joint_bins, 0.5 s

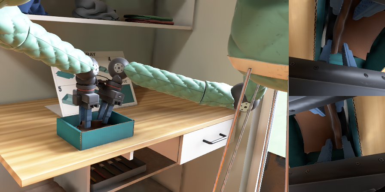R joints 23 20 -39 97 43 -87 -42, 707 -34 845, 4 34 -94, 99 -12 0, 26. L joints 70 28 -105 94 69 -68 -25, 717 43 842, 0 0 -100, -99 12 0, 26. Torso joints 885. Base. Camera -83 670 1221, 62 -74 -25, -75 -65 7

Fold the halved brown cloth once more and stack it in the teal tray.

134 127 133 136 131 115 132 60 138 131 130 135 136 121 128 60 127 128 128 128
